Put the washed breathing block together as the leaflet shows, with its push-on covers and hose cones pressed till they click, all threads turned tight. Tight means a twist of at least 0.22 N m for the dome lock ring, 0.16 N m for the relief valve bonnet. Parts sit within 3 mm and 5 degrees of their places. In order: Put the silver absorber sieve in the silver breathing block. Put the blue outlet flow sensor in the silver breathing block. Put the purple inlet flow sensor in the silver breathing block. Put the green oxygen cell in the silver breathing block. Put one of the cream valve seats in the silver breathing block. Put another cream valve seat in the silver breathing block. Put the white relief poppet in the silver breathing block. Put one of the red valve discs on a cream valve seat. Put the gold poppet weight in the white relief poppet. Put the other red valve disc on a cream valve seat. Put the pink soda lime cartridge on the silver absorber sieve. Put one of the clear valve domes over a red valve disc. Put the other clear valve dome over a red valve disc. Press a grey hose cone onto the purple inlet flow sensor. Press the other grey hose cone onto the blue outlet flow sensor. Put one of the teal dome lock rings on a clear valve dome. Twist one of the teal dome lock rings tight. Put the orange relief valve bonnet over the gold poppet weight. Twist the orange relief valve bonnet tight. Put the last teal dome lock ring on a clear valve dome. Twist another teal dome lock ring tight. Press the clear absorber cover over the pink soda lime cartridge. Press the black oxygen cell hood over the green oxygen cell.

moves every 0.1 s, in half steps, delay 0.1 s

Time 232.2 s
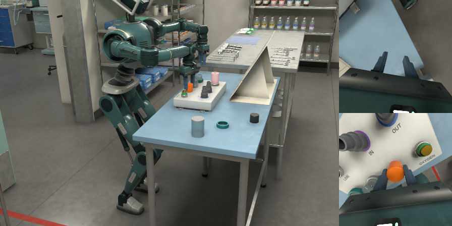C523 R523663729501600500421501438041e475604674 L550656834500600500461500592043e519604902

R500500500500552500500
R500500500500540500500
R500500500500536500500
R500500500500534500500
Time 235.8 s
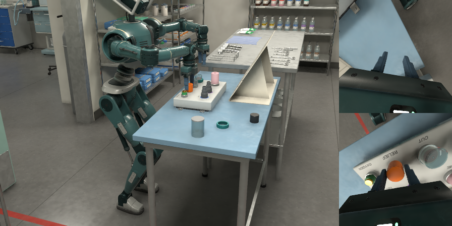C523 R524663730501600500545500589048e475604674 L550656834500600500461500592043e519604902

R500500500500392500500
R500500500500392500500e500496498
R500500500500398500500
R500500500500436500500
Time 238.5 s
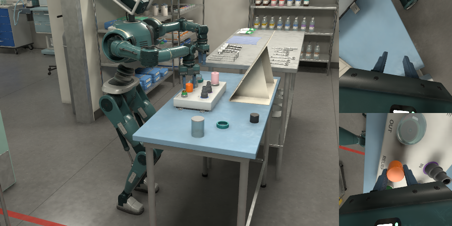C523 R523663729501600500600499506041e475604674 L550656834500600500461500592043e519604902

R500500500500602500500
R500500500500602500500
R500500500502602500500
R500500500502602500500
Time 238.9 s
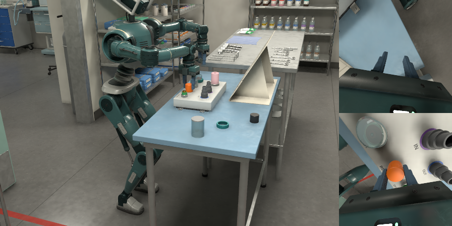C523 R523663729501600500576499435041e475604674 L550656834500600500461500592043e519604902

R500500500500602500500e502494500
R502500500500602500500
R502500500502602500500
R502500500502602500500
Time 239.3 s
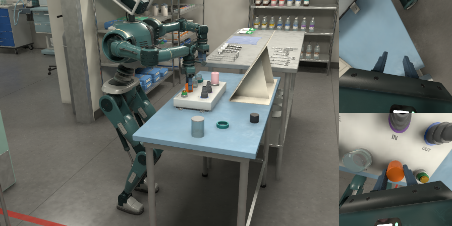C523 R523663729501600500508500400041e475604674 L550656834500600500461500592043e519604902

R502500500500602500500
R502500500500602500500
R502500498502602500500
R500500498500602500500
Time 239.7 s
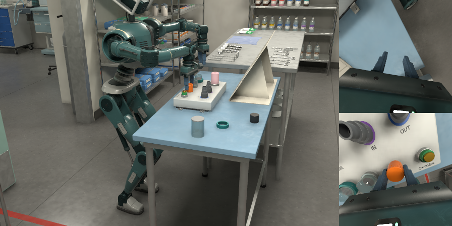C523 R523663730500600500436500423041e475605674 L550656834500600500461500592043e519604902

R502500498500602500500e498496498
R502500498500602500500
R502500498500602500500
R500500498500602500500
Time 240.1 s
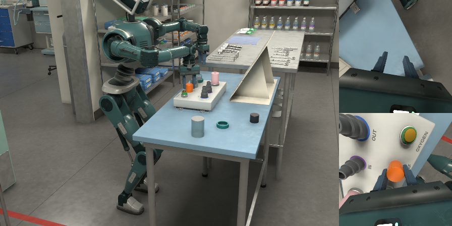C523 R523663730500600500401500490041e475605674 L550656834500600500461500592043e519603902

R500500498500596500510
R500500498500560500507
hold
R500500500500502500500
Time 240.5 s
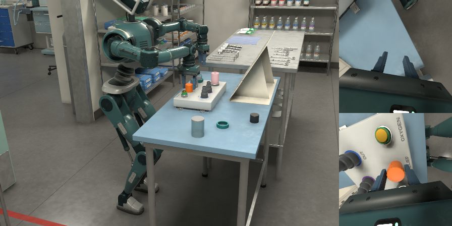C523 R524663729501600500410500544048e474606674 L550656834500600500461500592043e519604902

R500500502500492500500
R500500500500454500500
R500500500500414500500e502490500
R500500500500398500500
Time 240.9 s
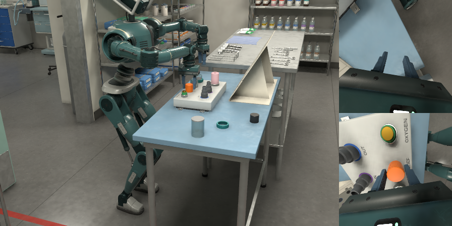C523 R524663729501600500402500521048e475606674 L550656834500600500461500592043e519604902

R500500502500394500500
R500500500500392500500
R500500500500392500500
R500500500500394498500
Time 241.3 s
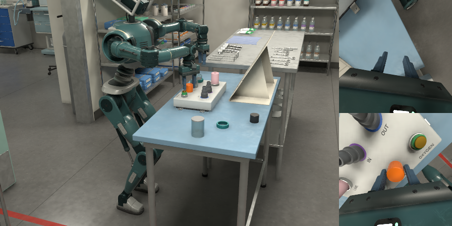C523 R524663729500600500417500444048e475605674 L550656834500600500461500592043e519604902

R500500500500394498500
R500500500500394500500e500492500
R500500500500392500500
R500500500500392500500
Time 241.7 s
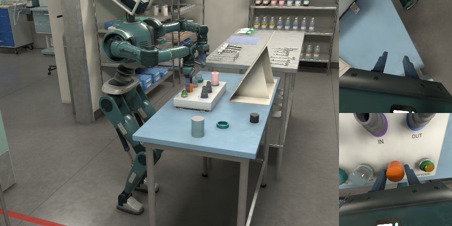C523 R524663729501600500483500401048e475604674 L551656834500600500461500592043e519604902

R500502500500394500500
R500500500500394500500
R500500500500394500500
R500498500500394500500
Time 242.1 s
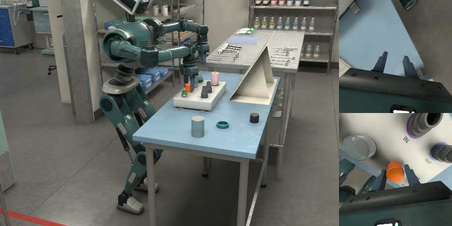C523 R524663729501600500560500420048e475604674 L550656834500600500461500592043e519604902

R500500500500398500500
R500500500500424500500
R500500500500450500500e502492500
R500500500500462500500
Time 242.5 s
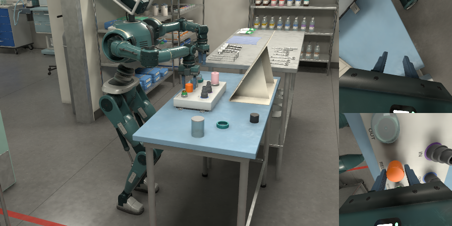C523 R524663729500600500596500473048e475605674 L550656834500600500461500592043e519604902

R500500500500464500500
R500500500500466500500
R500500500500462500500
R500500500500436500500
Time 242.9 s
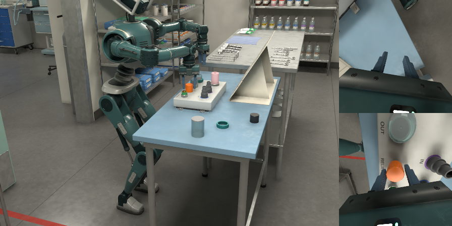C523 R524663729501600500600499501048e475604674 L550656834500600500461500592043e519604902

R500500500500416500500
R500500500500440500500
hold
hold
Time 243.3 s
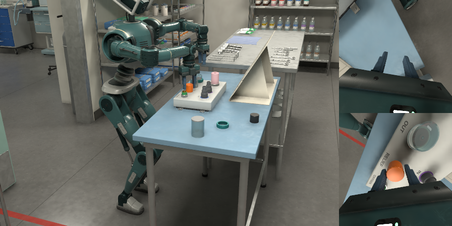C523 R524663729501600500589499545048e475604674 L550656834500600500461500592043e519604902

R500500500500500500489
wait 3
R500500500500500500495
hold
hold
R500500500500544500500
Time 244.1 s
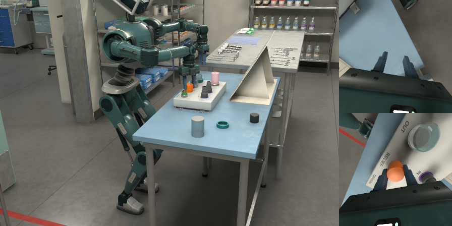C523 R524663729501600500589499545041e475604674 L550656834500600500461500592043e519604902

R500500500500588500500
R500500500500602500500e502496500
R500500500500602500500
R500500500500604500500
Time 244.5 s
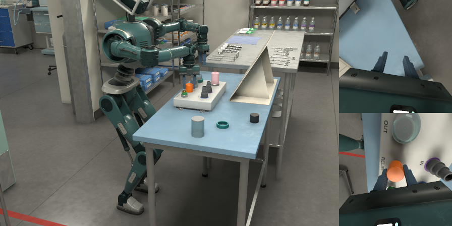C523 R523663729501600500600499495041e475604674 L550656834500600500461500592043e519604902

R500500500500604500500
R500500500500604500500
R502500500500604500500
R502500500500602500500e502494500
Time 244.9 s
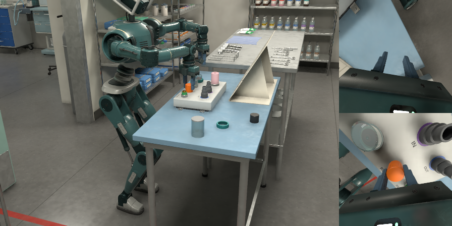C523 R523663729501600500567500426041e475604674 L550656834500600500461500592043e519604902

R502500500500602500500
R502500500500604500500
R502500500500604500500
R502500498500604500500
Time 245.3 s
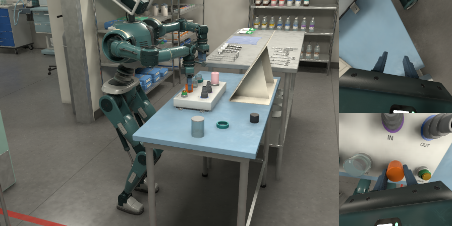C523 R523663730500600500495500400041e475604674 L550656834500600500461500592043e519604902

R502500498500602500500
R502500498500602500500
R502500498500600500500
R502500498500586500500e498496498
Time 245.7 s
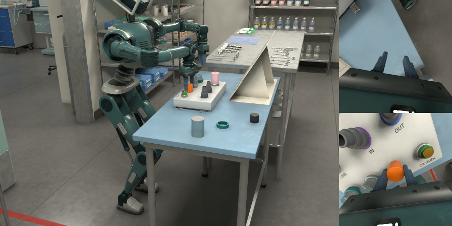C523 R523663730500600500426500433041e475605674 L550656834500600500461500592043e519604902

R502500498500566500500
R500500498500548500500
R500500498500532500500
R500500498500518500500
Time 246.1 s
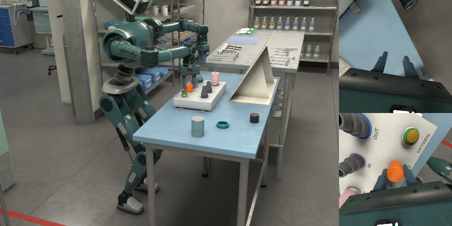C523 R523663730501600500403501478041e475605674 L550656834500600500461500592043e519604902

hold
hold
R500500500500502500511
hold
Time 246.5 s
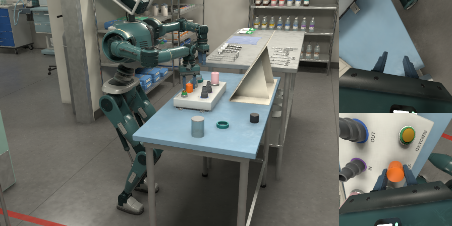C523 R524663729501600500401501485041e475605674 L550656834500600500461500592043e519604902

hold
hold
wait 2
R500498500
R500480500
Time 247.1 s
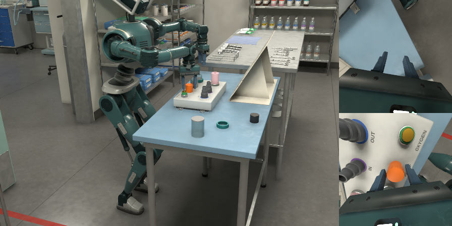C523 R524663729501600500401501485052e475605674 L550656834500600500461500592043e519604902

R500460498
R501442484500494500500
R504434464500486500500
R505452430500478500500
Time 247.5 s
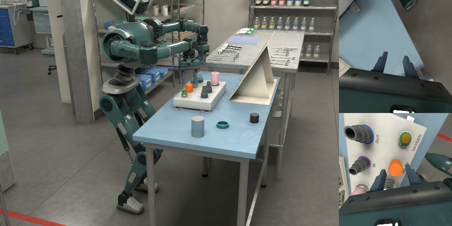C523 R524654727501600500402501482052e474601673 L550656834500600500461500592043e519604902

R507482402500472500530
R507504390500470500500
R507516392500470500500
R507524394498468500500
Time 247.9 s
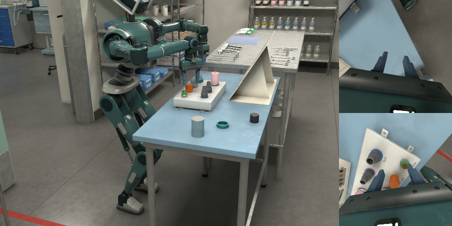C523 R525650706501600501408501462067e464600667 L550656834500600500461500592043e519604902

R507528394498468500500
R505532394500468500500
R507534394500468500500e477508489
R507538396498468500500e484506493
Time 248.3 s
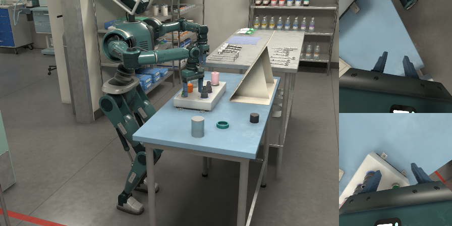C523 R526657683501600501419501441082e455603663 L550656834500600500461500592043e519604902

R507538398498468500500
R507538408498472500500
R506536420500476498500
R505530440500482498500
